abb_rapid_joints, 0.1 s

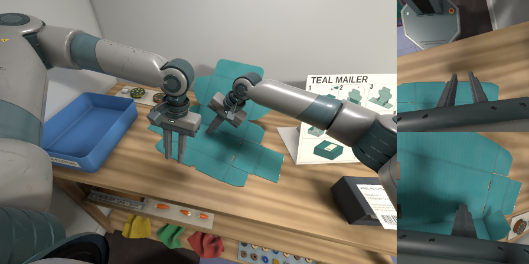R joints 83 2 -88 77 89 -64 77, 629 211 18, 2 43 -90, 6 90 43, 0. L joints 107 50 -108 131 102 -84 81, 423 254 71, -14 4 -99, -6 100 5, 30. Torso joints 576. Base. Head 24 44. Camera 129 47 526, 66 28 -70, 40 -92 1
T_ROB_R: MoveAbsJ [83.0,2.4,-88.5,76.5,88.9,-64.2,76.6], vmax, fine, tool0;
T_ROB_R: g_MoveTo 0.0;
T_ROB_L: MoveAbsJ [107.1,50.2,-108.3,131.0,102.1,-83.8,81.5], vmax, fine, tool0;
T_ROB_L: g_MoveTo 29.8;
Set_torso [576.2];
Set_base [0.0,0.0,0.0];
Set_head [23.6,44.2];

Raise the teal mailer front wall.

T_ROB_R: MoveAbsJ [82.7,2.1,-89.2,74.0,89.2,-63.7,74.5], vmax, fine, tool0;
T_ROB_L: MoveAbsJ [106.8,49.3,-108.1,129.2,102.1,-83.8,80.5], vmax, fine, tool0;
Set_torso [575.4];
Set_head [23.7,44.1];
